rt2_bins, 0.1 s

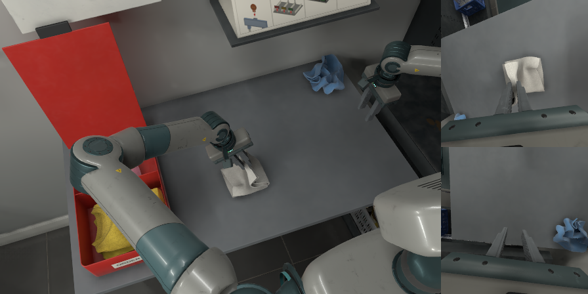R 609 -368 141, 8 0 -100, 100 1 8, 40. L 579 67 92, 0 -35 -94, 0 94 -35, 12. Base. Camera 2 270 1126, 54 -12 -83, -30 -95 -6

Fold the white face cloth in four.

0 128 128 128 128 128 128 176 128 134 122 119 128 128 242 128 128 128
